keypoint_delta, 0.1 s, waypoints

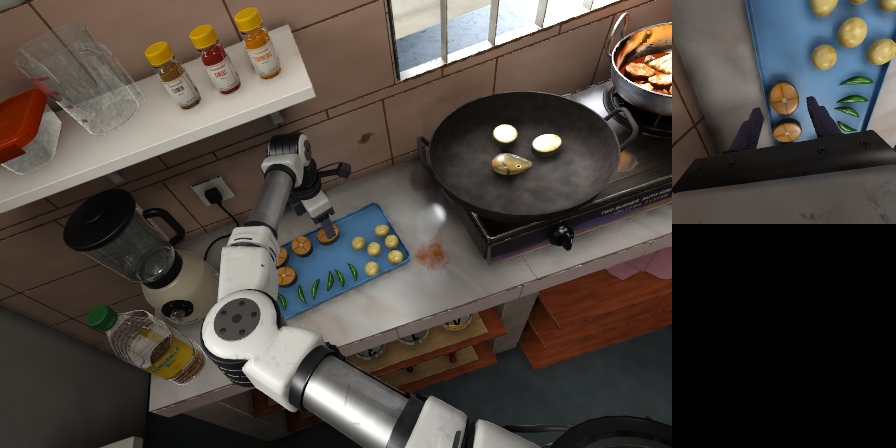R -193 671 515, 1 100 -1, 48 -1 -88, 61. Base. Camera 1382, -19 78 59, 97 24 0

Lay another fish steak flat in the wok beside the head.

R502529499502499503494501499 B500500500
